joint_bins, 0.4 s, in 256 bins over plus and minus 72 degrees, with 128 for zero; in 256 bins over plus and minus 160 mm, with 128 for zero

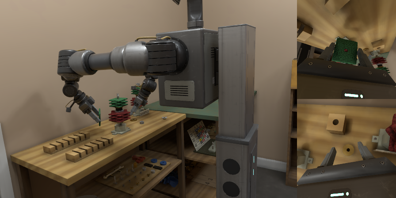R joints 90 44 -115 111 -39 -32 -54, 587 -243 58, 54 19 -82, 33 -95 0, 68. L joints 90 12 -107 57 -62 42 2, 594 59 104, -28 -51 -82, 67 -71 21, 71. Torso joints 720. Base. Camera -313 910 418, 55 -82 -19, -84 -55 -6

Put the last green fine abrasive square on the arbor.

128 128 128 128 128 128 128 158 139 150 139 173 143 97 107 164 128 128 128 128
